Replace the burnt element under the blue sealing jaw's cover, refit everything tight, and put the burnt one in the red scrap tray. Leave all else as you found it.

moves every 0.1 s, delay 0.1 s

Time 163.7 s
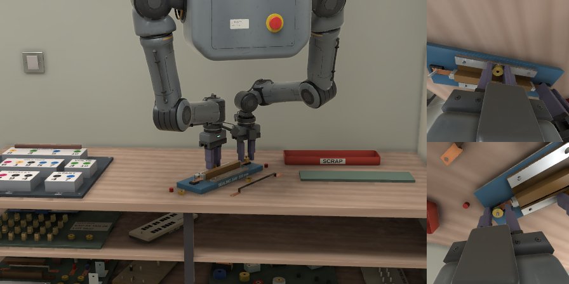C516 R525673801500600500419500442032e581598751 L495673781500600500556500583027e467605698

R500500501499486501500 L500500500500486500500
R499500500
R500500500500500500500
L499500500500500501500
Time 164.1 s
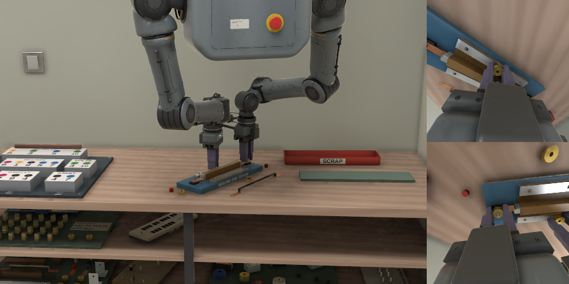C516 R526673801500600499441499419022e583595754 L496673781500600500527500596021e469605699

hold
hold
hold
R499500500500523500500e494506489 L499500500500523500500
R499500500500546500500 L499500500500547500500
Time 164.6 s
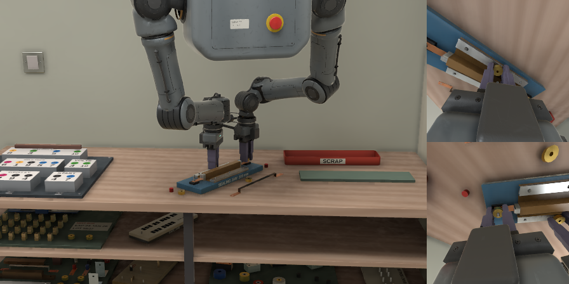C516 R526673801500600500437500422021e582596753 L496673781500600500531500595021e469605699

R499500500500555500500 L499500500500555500500
R499500500500555500500e486513476 L499500500500556500500
R499500500500555500500 L499500500500556500500
R499500500500555500500 L499500500500556500500
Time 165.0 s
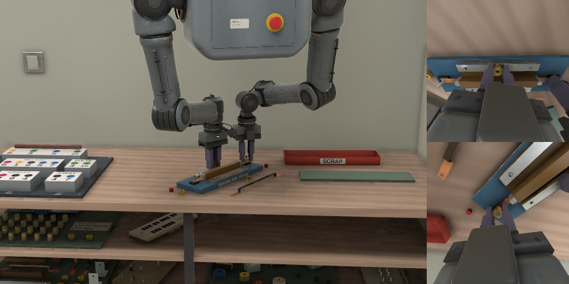C516 R526673801500600500402500482021e578600745 L496673781500600500585500552021e465606698

R500500500500555500500 L499500500500556500500
R500500500500555500500 L499500500500556500500
R500500500500555500500 L499500500500556500500
R500500500500555500500 L499500500500556500500
